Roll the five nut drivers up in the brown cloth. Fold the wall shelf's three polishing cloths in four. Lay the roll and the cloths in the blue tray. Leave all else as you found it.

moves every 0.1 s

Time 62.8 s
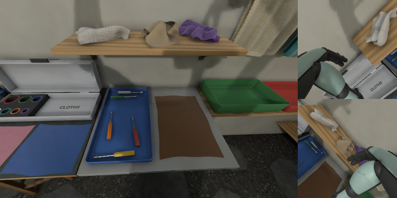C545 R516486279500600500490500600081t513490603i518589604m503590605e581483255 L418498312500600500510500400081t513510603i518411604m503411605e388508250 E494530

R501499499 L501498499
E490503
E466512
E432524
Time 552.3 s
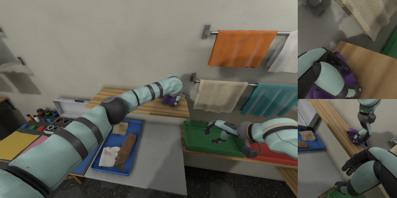C536 R560601317478597510467483593024t513521604i518558605m503558605e629580240 L540608380503600498454499411021t513484604i513437605m506463562e467565316 E509536

hold
Lt500497500i500502500
Lt500495500i500504500
hold
Lt500496500i500504500
Lt500497500i500504500
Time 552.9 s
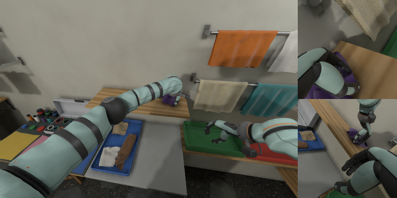C536 R560601317478597510467483593024t513521604i518558605m503558605e629580240 L540608380503600498454499411013t513478604i513442605m506463562e467565316 E509536

Lt500497500i500504500
Lt499497500i499504500
Lt500497500i500504500
Lt500497500i500504500
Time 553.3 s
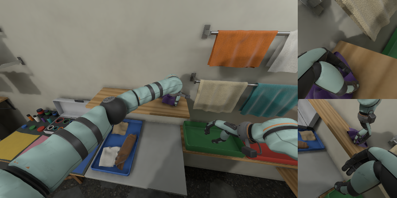C536 R560601317478597510467483593024t513521604i518558605m503558605e629580240 L540608380503600498454499411008t513475604i513446605m506463562e467565316 E509536

Lt500496500i501504500
Li500504500
Lt499496500i500504500
Lt499496500i500504500
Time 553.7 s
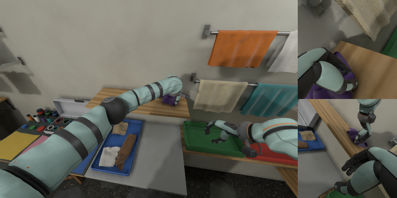C536 R560601317478597510467483593024t513521604i518558605m503558605e629580240 L540608380503600498454499411001t513471604i513451605m506463562e467565316 E509536

Lt500496500i501505500
Lt500496500i500505500
Lt500496500i500505500
Lt500495500i501506499
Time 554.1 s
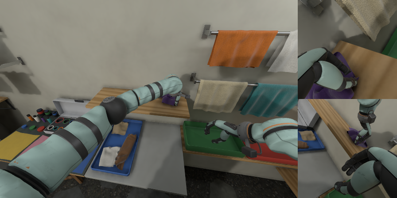C536 R560601317478597510467483593024t513521604i518558605m503558605e629580240 L540608380503600498454499411000t512469605i514454606m506463562e467565316 E509536

Lt500494499i501507498
Lt501493499
Lt501494499i501504499
Lt502486495i503514495m500500499
Lt503475488i505525487m500500497
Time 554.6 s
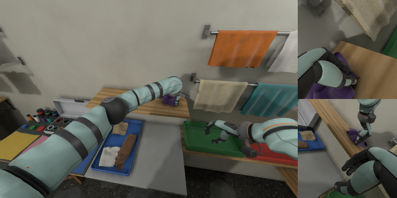C536 R560601317478597510467483593024t513521604i518558605m503558605e629580240 L540608380503600498454499411000t513466605i518457606m506463562e467565316 E509536

Lt504468483i504532481
Lt505470484m500500497
Lm500500497
Lt510479490i503515489
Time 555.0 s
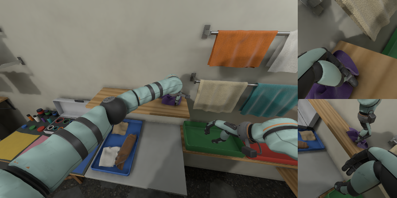C536 R560601317478597510467483593024t513521604i518558605m503558605e629580240 L540608380503600498454499411000t509451598i518478595m505462559e467565316 E509536

Lt507485492i501506495m500500498
Li501505496m500500498
Lm500500498
Lm500500498
hold
Lt506487493m500501499
hold
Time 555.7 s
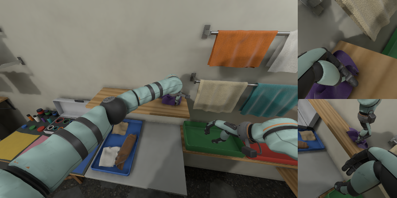C536 R560601317478597510467483593024t513521604i518558605m503558605e629580240 L540608380503600498454499411000t509448598i518479594m505457558e467565316 E509536

hold
L499497498
L499494498
L500492497501501500500
L500490497
